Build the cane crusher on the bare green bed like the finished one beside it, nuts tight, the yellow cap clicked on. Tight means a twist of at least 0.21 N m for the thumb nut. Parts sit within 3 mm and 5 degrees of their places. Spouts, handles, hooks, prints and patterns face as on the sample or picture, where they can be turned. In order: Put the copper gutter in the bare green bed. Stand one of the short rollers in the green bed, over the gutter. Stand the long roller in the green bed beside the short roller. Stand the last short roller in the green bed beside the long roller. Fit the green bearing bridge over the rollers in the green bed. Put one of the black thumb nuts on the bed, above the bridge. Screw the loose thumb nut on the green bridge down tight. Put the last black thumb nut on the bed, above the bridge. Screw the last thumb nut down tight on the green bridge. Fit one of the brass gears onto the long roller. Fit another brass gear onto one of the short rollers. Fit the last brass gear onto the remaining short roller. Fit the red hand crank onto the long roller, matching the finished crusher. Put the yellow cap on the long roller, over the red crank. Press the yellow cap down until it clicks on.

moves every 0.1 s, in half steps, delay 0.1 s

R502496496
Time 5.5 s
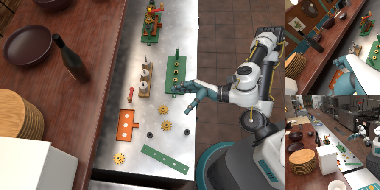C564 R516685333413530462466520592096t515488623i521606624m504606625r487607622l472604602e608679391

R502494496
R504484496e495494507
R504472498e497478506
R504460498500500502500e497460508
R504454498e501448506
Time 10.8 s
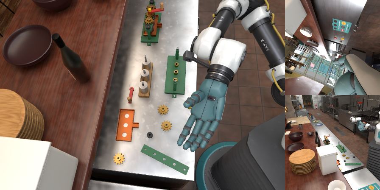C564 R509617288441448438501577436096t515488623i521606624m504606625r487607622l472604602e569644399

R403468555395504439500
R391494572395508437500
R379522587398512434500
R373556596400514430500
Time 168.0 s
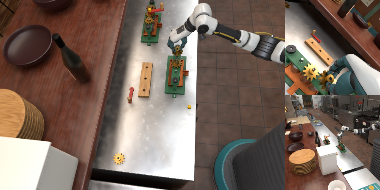C564 R521727424500600501400501492016t514530624i524561626m506560625r490543556l478542551e615702396

R502500496
hold
hold
R504496500498500502500
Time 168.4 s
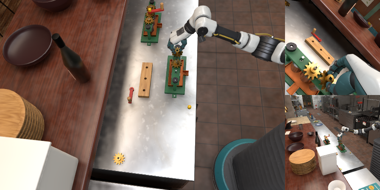C564 R521729424500600502400501492016t514530624i524561626m506560625r490543556l478542551e615702395

R504498500496500502500
R504502500494500505500
R504504498494500505500
R504506498
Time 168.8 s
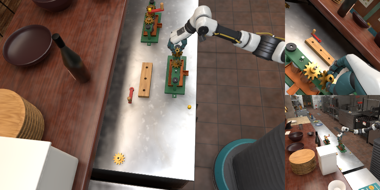C564 R521730424498600498400498492016t514530624i524561626m506560625r490543556l478542551e617702397

R504504498498500500500
R502502498t505523492i497485495m500492497
hold
hold
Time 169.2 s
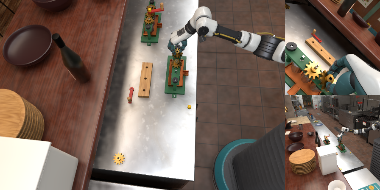C564 R521731424498600497400498492016t515530624i524561626m506560625r490543556l478542551e617702396

hold
R504496498498502502500
R504500498
R504506500498504502500
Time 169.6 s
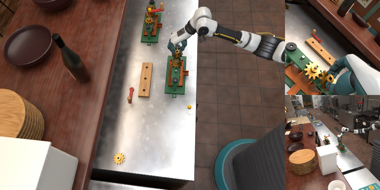C564 R521732424497600497400497493016t515530624i524561626m506560625r490543556l478542551e618702397

R504514500
R504516500498502502500
R504514498
R502506498
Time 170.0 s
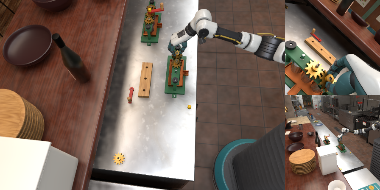C564 R521735424496600495400496494016t516530624i524561626m506560625r490543556l478542551e619703397

hold
Rt503523492i497484494
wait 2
R504496498t501512497i499492497m500496498
Rt501500500i501500500m500499500
Rt500498500i500502500m500502500
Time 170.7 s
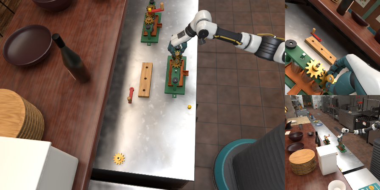C564 R521736424496600495400495494017t515529624i524562626m506561625r490543556l478542551e619704397

Rt500496500i499504500m500504500
Rt500493500i500510499m500509500r500499502l500499501
Ri500509499m500509500r500497503l501497503
Rt500498500i500504499m500505500r500498506l501498505
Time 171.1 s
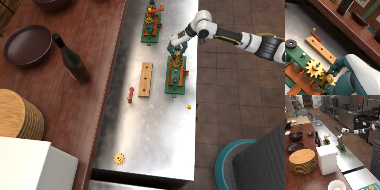C564 R521736424496600495400496494032t515523624i524571626m506569625r490541558l478540552e619704397

Rr500499504
Ri500498500l500500502
Rr500500502l500500502
Rr500500502
Rr500500502
Rr500500502l501500502
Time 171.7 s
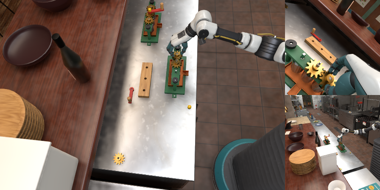C564 R521736424496600495400496494032t515523624i524570625m506570625r490540564l479539558e619704397

R502494498r500500502
R502486498r500500502
R502478496l500500501
R502468486500500504500
R501464472501502512500t500498500i500503500m500502500
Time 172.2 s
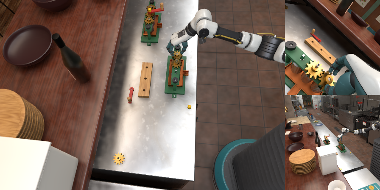C564 R521733423495600495400495494032t515523624i524570625m506570625r490540566l479539559e620703397

R502470447500506522500
R502482423499508530500i500502500
R502490403499508532500
R499492392501506530500
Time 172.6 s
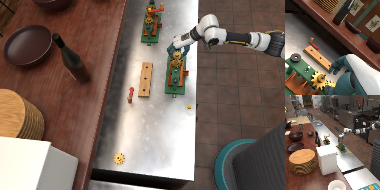C564 R520729410477597497403477499036t515521624i524572625m506572625r490540566l479539560e633705402

R494492388500506522500
R492494390500508516500
R492494406501508508500
R494496422502506502500
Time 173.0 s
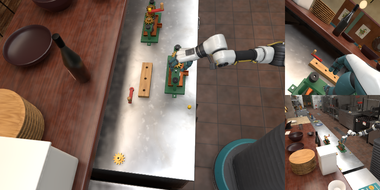C564 R519728390466594499406466503036t515521624i524572625m506572625r490540566l479539560e634718391

R496494446
R498496466500502500500
hold
R501498494
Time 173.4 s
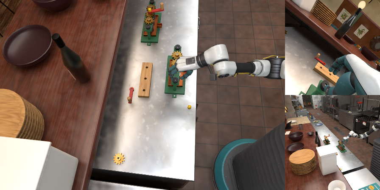C564 R518728382465594500406466505036t515521624i524572625m506572625r490540566l479539560e630724383

hold
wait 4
R500498498
hold
hold
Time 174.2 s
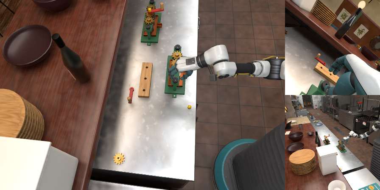C564 R518728382466594500406466505036t515521624i524572625m506572625r490540566l479539560e630724383

hold
B501498503
B505494513
B510488528
B516481542
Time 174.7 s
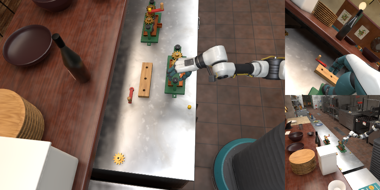C564 R513727378465594499406465501036t515521624i524572625m506572625r490540566l479539560e624724384

B520475554
B524472563
B527469569
B528468572
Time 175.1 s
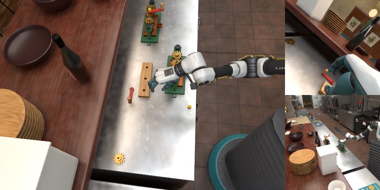C564 R487728362466594492408465484036t515521624i524572625m506572625r490540566l479539560e596724387

B527469572
B526471569
R503494494 B524473563
B520477553
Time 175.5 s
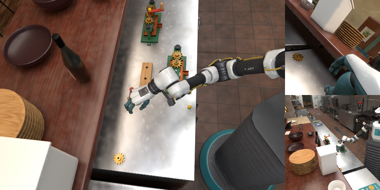C564 R463728337469594486413466465036t515521624i524572625m506572625r490540566l479539560e565725384

B515481541
B510487527
B504494513
hold
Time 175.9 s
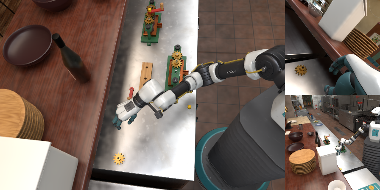C564 R454728325470594483416466458036t515521624i524572625m506572625r490540566l479539560e552725381

hold
hold
hold
hold
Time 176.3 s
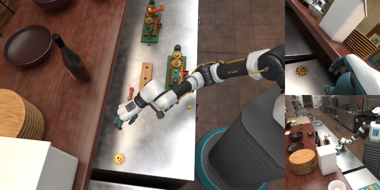C564 R456728325470594483416465458036t515521624i524572625m506572625r490540566l479539560e552725381

hold
hold
hold
R499502492502500498500
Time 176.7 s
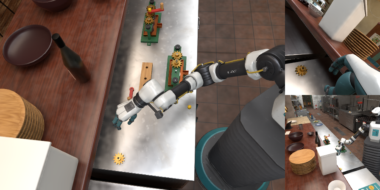C564 R455728325470594483416466458036t515521624i524572625m506572625r490540566l479539560e552725381

R494510483504502496500
R486526465505502491500
R478538446509504487500
R468554429510504481500
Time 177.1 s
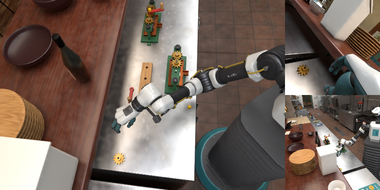C564 R452733320475596486414472458036t515521624i524572625m506572625r490540566l479539560e550728367

R465562415512506477500
R464568411513506474500
R465566413514506476500
R470560425512504481500
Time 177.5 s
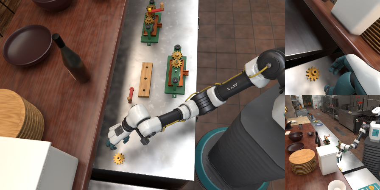C564 R445747303492600495409491460036t515521624i524572625m506572625r490540566l479539560e544724340

R476552440510504485500
R486538465507502491500
R497526486
R502512498
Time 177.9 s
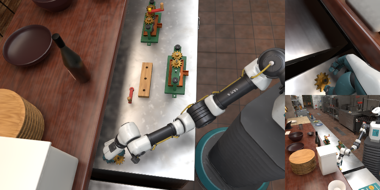C564 R442756295500600500408500460036t515521624i524572625m506572625r490540566l479539560e540718329

hold
hold
hold
R502498500500504500500
R502498500500508500500
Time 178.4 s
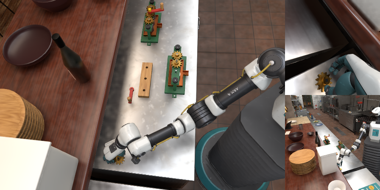C564 R442757295500600500408500461036t515521624i524572625m506572625r490540566l479539560e540718329

R502500500500514500500
R502500500500522500500
R502502500500528500500
R502502500500528500500
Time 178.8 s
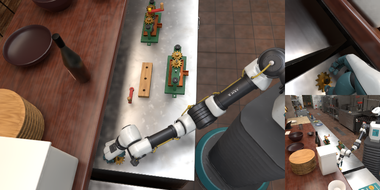C564 R442758295500600500404500472036t515521624i524572625m506572625r490540566l479539560e541718327

R504510500500524500500
R504516502500516500500
R504522500500508500500
R502520500
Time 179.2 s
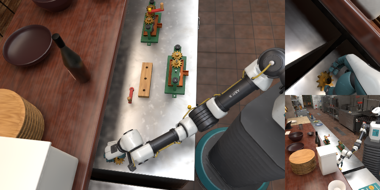C564 R442761295500600500401500486036t515521624i524572625m506572625r490540566l479539560e542718325

R502512500
hold
hold
Rt500505500i500495500m500495500
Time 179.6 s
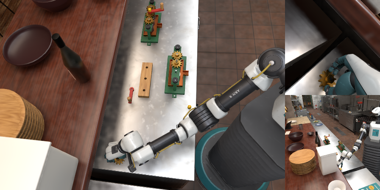C564 R442763295500600500401500486036t515521624i524572625m506572625r490540566l479539560e542718325

hold
Rt500505500i500495500
Rt500505500i500495500m500495500
Rt500504500i500494500
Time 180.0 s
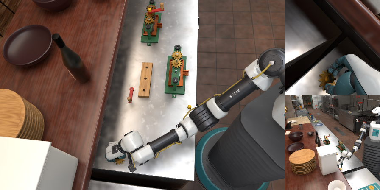C564 R442763295500600500401500486026t515526625i524567626m506566625r490540566l479539560e542718325

Rt500505500i500494500m500495500
Rt500502500i500498500m500495500
Rt500500499m500495500
Rm500495500
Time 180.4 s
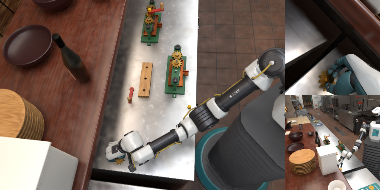C564 R442763295500600500401500486020t515527625i524565626m506560625r490540566l479539560e542718325

Rt500503499i499497499m500500499
Rt501513497i499493498m500498498r500500499l500500499
Rt502521494i499490497m500494497r500500497l501500497
Rt503526492i498487496m500491496
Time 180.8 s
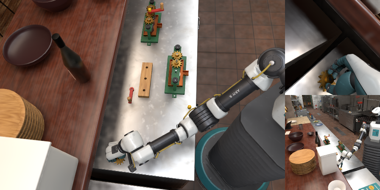C564 R442763295500600500401500486019t514528624i524564626m506559624r490540565l479539558e542718325

Rr500500497l501501497
Rt502522493m499490496r500500497l501500497
Rl500500498
Rr500500497l500500498
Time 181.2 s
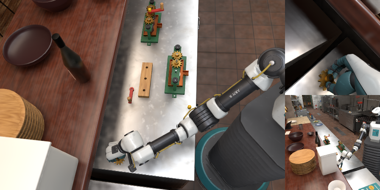C564 R442763295500600500401500486015t515530624i524562625m506559625r490540561l479539555e542718325

hold
R504492500r500501497l500501498
R502484500
R508468501
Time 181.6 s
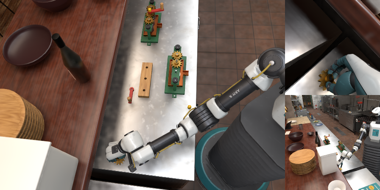C564 R442763295501600500401501486015t515530624i524562625m505559625r490541558l479540553e542718325

R519448506500502502500r499501498l500501499
R542438518500504502500
R563436527500508500500
R576444534500510500500r500502499l500501499
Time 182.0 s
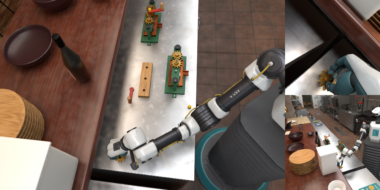C564 R449753298500600500401500489015t515530624i524562625m505559625r490542556l478541552e546723328

R574458532500508500500
R559472524502506500500
R540482516
R523490508
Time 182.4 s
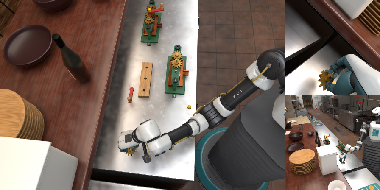C564 R460747303499600500400499494015t515530624i524562625m505559625r490543556l478542551e554730332

R510494503500502498500
hold
hold
hold
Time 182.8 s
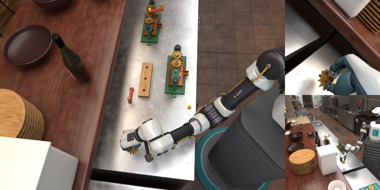C564 R461747304500600500400500495015t515531624i524562625m505559625r490543556l478542551e554730332

B498498501
B495496503
B492492504
R504494504t500521492 B488489506
B484485508
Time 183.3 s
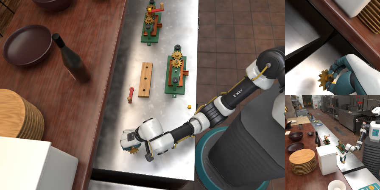C564 R462747305500600500400500494015t515530624i524562625m505559625r490543556l478542551e555730336

B481483510
B479480511
B476477513
B473475514
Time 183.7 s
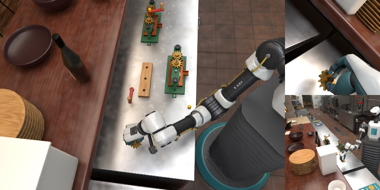C564 R466746312500600500400500491015t514531624i524562625m505559625r490543556l478542551e557730345

B470472515
B468470516
B467468518
B466468518
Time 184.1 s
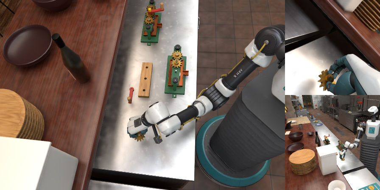C564 R470746322500600500401500486015t514531624i524562625m505559625r490543556l478542551e560730360

B464466519
B463465519
B463464520
B462464520
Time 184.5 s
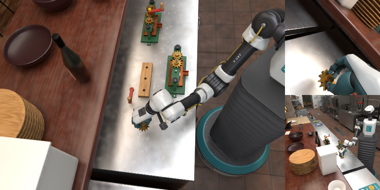C564 R475747334500600500402500480015t514531624i524562625m505559625r490543556l478542551e563730378

B462464520
B462465520
Rt502521493i498488496m500490495 B464466519
B465466519
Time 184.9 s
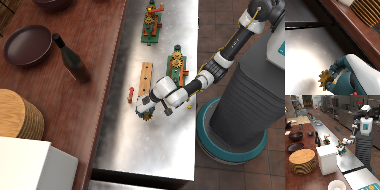C564 R480747347500600500403500474015t514531624i524562625m505559625r490543556l478542551e565730395

B466467518
B467469517
B469471516
B472473515
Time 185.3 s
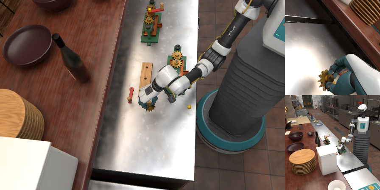C564 R483747359500600500405500469015t514530624i524562625m506559625r490543556l478542551e565730411

B474476514
B476478512
B480481510
B483484509
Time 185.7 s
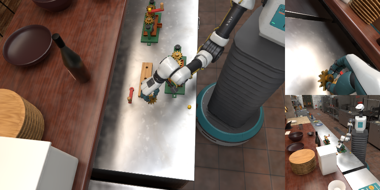C564 R485746368500600500406500465015t514530624i524562625m506559625r490543556l478542551e565730423

B486487508
B489490506
B493493504
B496496502
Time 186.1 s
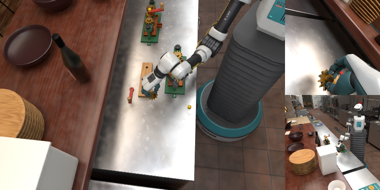C564 R486746373500600500407500463015t514530624i524562625m506559625r490543556l478542551e565730428

hold
hold
hold
hold
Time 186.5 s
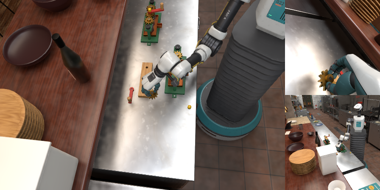C564 R486747373500600500407500463015t514530624i524562625m506559625r490543556l478542551e565730429

hold
R502486502
R504476500
R504456500
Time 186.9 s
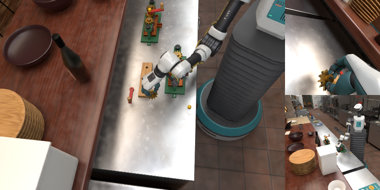C564 R486746373500600500407500463015t514530624i524562625m506559625r490543556l478542551e564730428

R506440501
R515422508
R528416521500502500500
R553428541
